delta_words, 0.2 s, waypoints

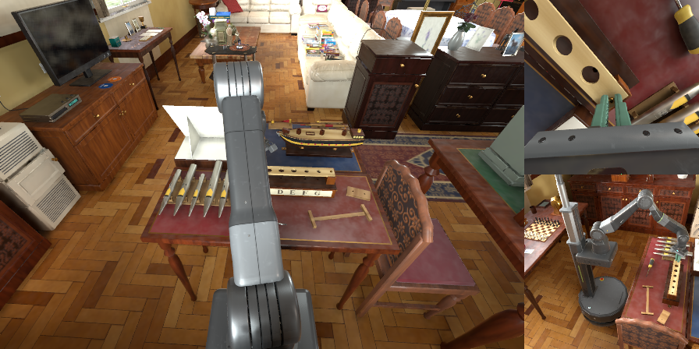R -22 675 767, 0 100 0, -61 0 -80, 10. Base. Head 0 43. Camera 796, 0 68 73, 100 0 0

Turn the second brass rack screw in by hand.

R right 1 near 1 cw 28 open 15 B500500500
